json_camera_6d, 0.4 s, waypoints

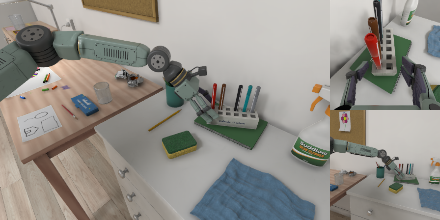R 162 -5 651, 73 63 27, -23 60 -77, 82. Camera 461, -5 -79 -61
{"arm": {"position": [0.162, -0.005, 0.651], "rotation": [0.645, -0.497, -0.581, -0.227, 0.601, -0.767], "gripper": 0.082}}

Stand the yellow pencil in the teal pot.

{"arm": {"position": [0.123, -0.009, 0.641], "rotation": [0.755, -0.487, -0.439, -0.060, 0.615, -0.786], "gripper": 0.042}}
